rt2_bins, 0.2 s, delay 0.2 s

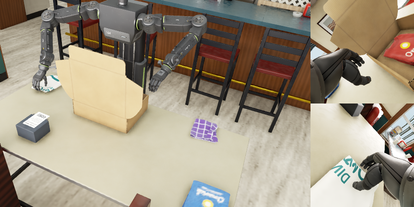R 501 -339 20, -2 0 -100, 100 0 -2, 50, tips 12 8 104, 18 70 106, 3 71 105, -10 71 102, -23 73 92. L 391 404 202, 25 -6 -97, -93 25 -26, 40, tips 13 -13 104, 17 -66 106, 4 -66 105, -11 -66 102, -23 -68 92. Base. Camera 1626 882 1031, -77 -28 -58, -41 91 9

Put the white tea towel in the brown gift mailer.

0 128 128 128 128 128 128 96 128 128 128 128 128 128 128 128 128 128 128 128 128 128 128 128 128 128 128 128 128 127 128 128 128 128 128 128 128 128 128 128 128 128 128 128 128 128 128 128
